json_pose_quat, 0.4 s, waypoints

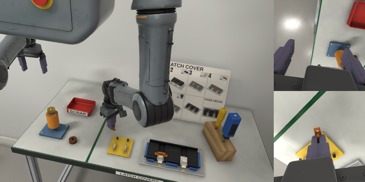R 265 -99 875, 1 0 -100, 86 -52 0, 3. L 360 308 1049, 0 -6 -100, -1 -100 6, 94. Base. Camera -504 -308 1614, 82 11 -56, 19 -98 8
{"right": {"position": [0.265, -0.099, 0.875], "rotation": [0.001, 0.871, 0.491, 0.003], "gripper": 0.003}, "left": {"position": [0.360, 0.308, 1.049], "rotation": [0.029, 1.000, -0.003, 0.001], "gripper": 0.094}, "base": [0.000, 0.000, 0.000]}

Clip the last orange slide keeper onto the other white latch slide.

{"right": {"position": [0.231, -0.259, 0.878], "rotation": [0.001, 0.804, 0.594, -0.001], "gripper": 0.000}}
